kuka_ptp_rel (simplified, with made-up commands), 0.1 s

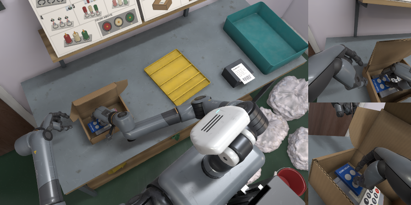R joints 35 15 -68 85 -12 -55 80, 566 122 54, 24 20 -95, 94 18 28, 4, tips 17 32 123, 25 61 125, 6 44 75, -13 40 67. L joints 22 56 -19 96 88 -58 22, 602 243 159, -20 -62 -76, -98 16 12, 20, tips 17 -21 124, 26 -72 125, 6 -44 75, -13 -40 67. Torso joints 657. Base. Camera 59 226 1189, 32 -30 -90, -64 -77 3

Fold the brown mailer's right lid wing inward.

R: PTP_REL {A1 0.05, A2 -0.03, A3 0.03, A4 -0.18, A5 0.09, A6 0.13, A7 -0.01}
R: GRIP(15.2)
L: PTP_REL {A1 0.18, A2 -0.13, A3 -0.11, A4 -0.24, A5 -0.04, A6 -0.06, A7 -0.05}
